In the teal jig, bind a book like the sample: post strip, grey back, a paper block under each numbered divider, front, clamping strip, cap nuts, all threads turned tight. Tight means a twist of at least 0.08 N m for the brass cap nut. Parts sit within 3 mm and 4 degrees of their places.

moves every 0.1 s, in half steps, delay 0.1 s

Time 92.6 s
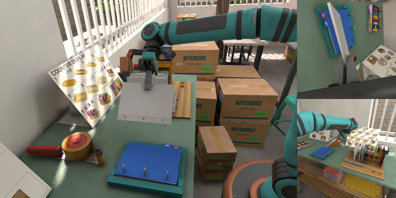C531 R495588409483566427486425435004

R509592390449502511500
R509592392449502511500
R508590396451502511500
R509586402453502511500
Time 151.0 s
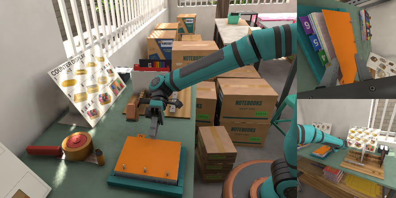C531 R498620382479545413490411457035

R503490540523500494500
R502482563523500495500
R502474586527500494500
R501468609531500493500
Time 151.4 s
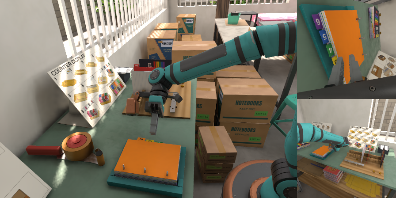C531 R498619389481556419487417445013

R501462625537498491500
R501460635539498491500
R502458639541498490500
R502458641541500491500
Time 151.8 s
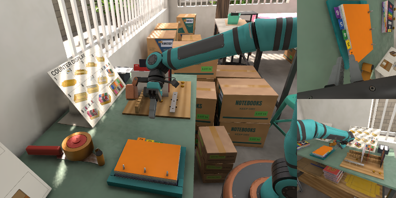C531 R498614408484571431484429431013

R502456643543500490500
R502456643543500490500
R503454645543498490500
R503454645541498491500
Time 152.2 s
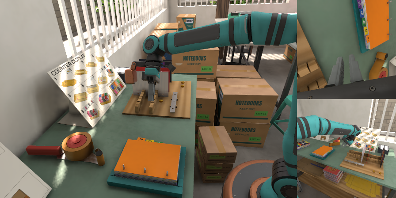C531 R498607430488585448481447417013

R502454645541498491500
R502454645543498490500
R502452645543498490500
R501452643543498490500
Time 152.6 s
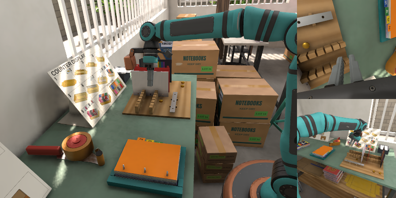C531 R498601453493594468480467408013

R501454643541498491500
R500462633539498491500
R501474618535500492500
R502488594529500494500
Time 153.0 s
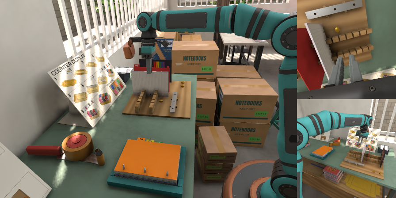C531 R498594475498599488479488403013

R502504569522500495500
R501510543
hold
hold
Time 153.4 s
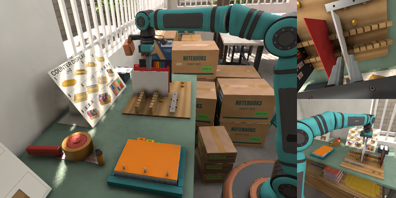C531 R498595486500600499479499402013

hold
hold
R502510500
R502524500
R502536500
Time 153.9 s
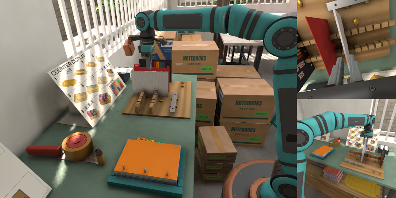C531 R498595487500600500479500402013

R502542498
R502542498
R502538498
R503526497
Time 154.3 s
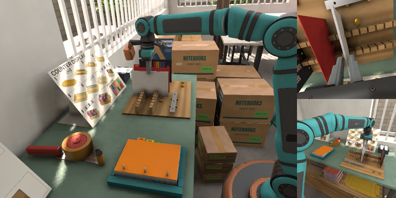C531 R498602487500600500479500402013

hold
hold
R502498498502500500487
hold
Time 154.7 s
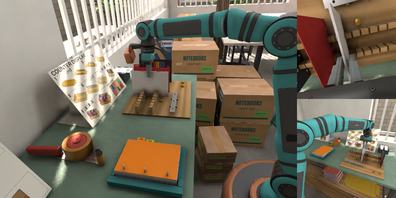C531 R498605487500600500479500402013

hold
hold
R502494500
R502480500
R502458500
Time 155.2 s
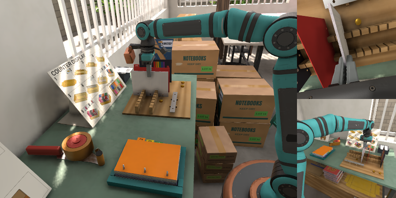C531 R498605487500600500479500402004

R503428497
R503404495498500502500
R503390487497500503500
R501392477493500504500
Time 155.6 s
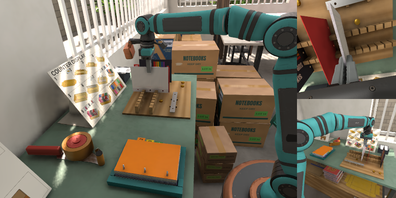C531 R498597487500600500479500402004

R502414453484500503500
R501444428477500505500
R500480398465500508500
R500508375457500509500
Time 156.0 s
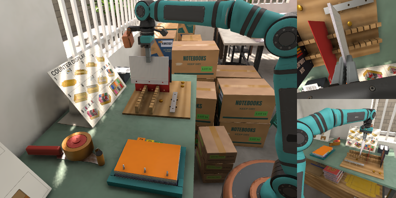C531 R498583481498600494479494402004

R501528361451500510500
R502538354449502511500
R501542351447502511500
R500542349448502513500
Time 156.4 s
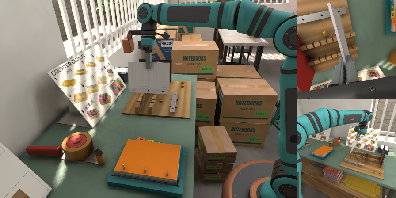C531 R498586461494595471480470407004

R500542349448502513500
R502540350447502511500
R503540352447502511500
R500540352447502512500
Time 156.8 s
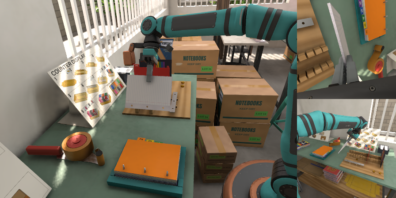C531 R497593438487583446482445418004

R500540352447502512500
R500538354447502512500
R502538354447502512500
R504538356447502512500
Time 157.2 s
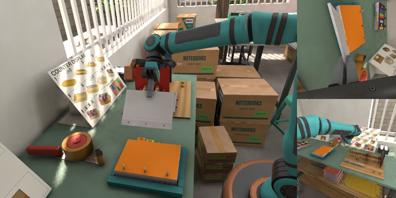C531 R497599416483565426486424437004

R502538356447502512500
R503540360447502512500
R502542374453502511500
R503546390459502509500
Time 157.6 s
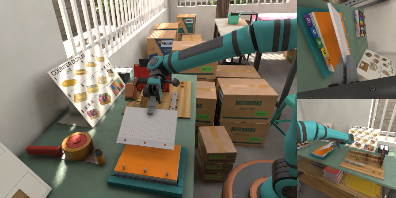C531 R497605394479541411491409460004

R503546417469500507500
R503544442479500505500
R502532467486500503500
hold
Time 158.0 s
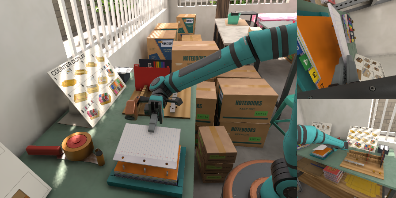C531 R497612379477522405495403478004

hold
hold
hold
R501500498
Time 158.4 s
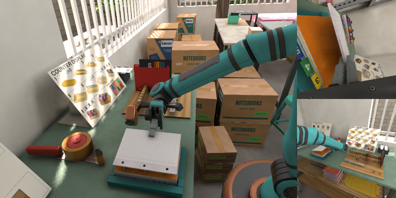C531 R497615377477519405496402481004

R501504498
R501510498
R502514500
R502518500
R502518500
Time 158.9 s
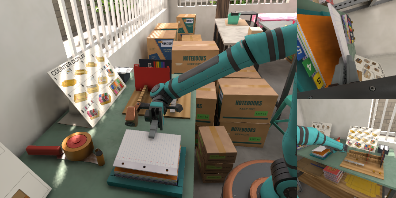C531 R497616377477519405496402481004

R502518500
R501516498
hold
R501506498
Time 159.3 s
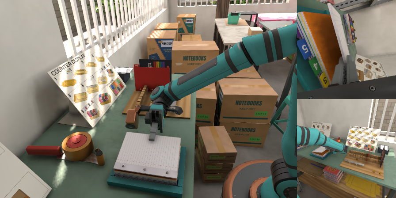C531 R497619377477519405496402481004

R502500500
hold
hold
hold
R501498498500500500521
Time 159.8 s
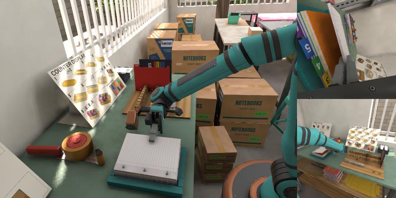C531 R497620378477519405496402481004

hold
hold
hold
R502498500
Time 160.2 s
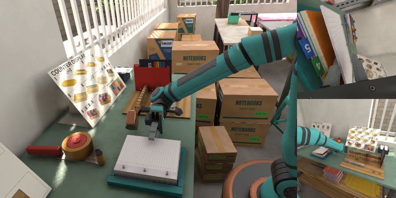C531 R497621377477519405496402481025

R503498505506500499500
R505498511514500497500
R506498517521500495500
R510498522527500493500
R508500525531500492500
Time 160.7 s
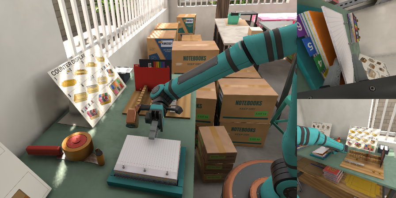C531 R497621379477526406494403475025

R509500527533500492500
R508498525531500492500
R508498525527500493488
R507494535523500494500
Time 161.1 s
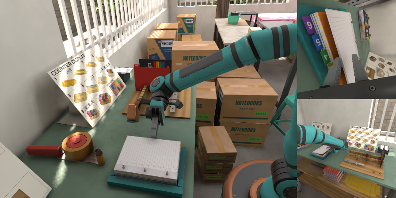C531 R498621383479542412490409459024

R505486552522500497500
R503478578524498496500
R504472598528498495500
R504468618531498493500
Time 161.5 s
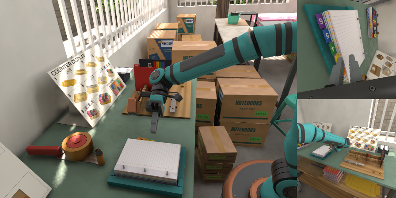C531 R499619392480553418488415448013

R504464633535500492500
R504462639537500491500
R504462643537500491500
R505462645539498491500
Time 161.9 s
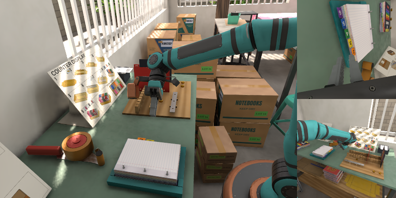C531 R499614412483568428485426434013

R505460645539498491500
R505458645539498491500
R504458645539500491500
R505460647539500491500
